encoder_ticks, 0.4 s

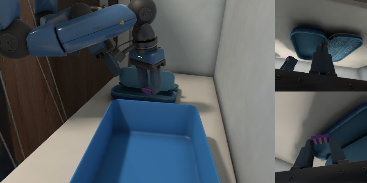R joints -15 7 103 8 -99 -33, 489 -71 71, 14 19 -97, -78 63 1, 37. L joints -45 -20 125 -21 -77 37, 370 40 76, 57 -6 -82, 13 99 1, 1. Torso joints 654. Base. Camera 506 -757 317, -7 93 -36, 99 9 4
1875,2127,3225,2144,917,1668,37,1540,1824,3465,1805,1170,2466,1,654,0,0,2048

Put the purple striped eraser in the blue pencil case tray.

1860,2127,3214,2224,900,1388,1,1539,1824,3466,1805,1170,2466,0,654,0,0,2048
